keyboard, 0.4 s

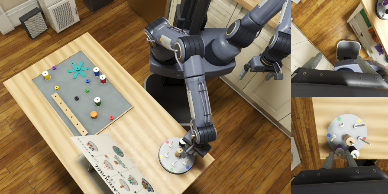R 256 1077 289, 0 100 0, -73 0 68, 37. L 514 891 560, 0 100 0, -100 0 -1, 110. Base. Camera 1185, 4 89 45, 100 -5 0

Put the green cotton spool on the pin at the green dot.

R> a46 r38 w27 z8
